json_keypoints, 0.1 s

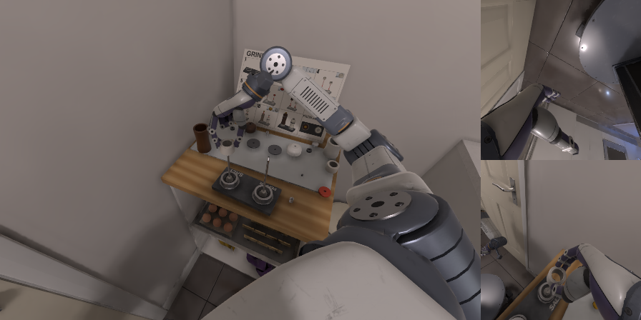R 455 -260 1056, -23 24 -94, 71 71 0, 32, tips 15 23 124, 24 70 125, 6 69 125, -10 43 56, -22 42 51. L 118 216 583, -98 2 -21, -19 -46 87, 96, tips 15 12 123, 21 -106 124, 4 -106 125, -13 -107 122, -28 -104 102. Base. Head -37 47. Camera 114 -48 1413, 55 -41 -73, -60 -80 0
{"right": {"points": [482.9, -288.8, 1168.8, 436.6, -278.4, 1055.6, 473.2, -241.8, 1055.9], "thumb": [15.0, 22.5, 124.2], "index": [24.3, 69.5, 125.3], "middle": [6.0, 69.0, 125.1], "ring": [-9.7, 43.2, 55.8], "little": [-21.9, 41.7, 51.1]}, "left": {"points": [234.9, 212.8, 607.4, 106.2, 189.3, 633.0, 128.8, 242.2, 532.3], "thumb": [15.0, 12.0, 123.1], "index": [21.1, -105.6, 124.2], "middle": [4.0, -106.2, 125.3], "ring": [-12.6, -106.9, 121.5], "little": [-28.2, -104.4, 102.2]}, "base": [0.0, 0.0, 0.000], "head": [-0.645, 0.820]}

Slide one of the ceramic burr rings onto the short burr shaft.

{"right": {"points": [484.1, -287.2, 1156.9, 441.8, -273.5, 1044.0, 467.7, -247.2, 1043.5], "thumb": [17.1, 47.3, 117.1], "index": [22.0, 56.2, 121.6], "middle": [5.8, 56.7, 120.2], "ring": [-9.8, 42.6, 56.0], "little": [-21.4, 41.3, 51.5]}, "base": [-0.1, -0.1, 0.000]}
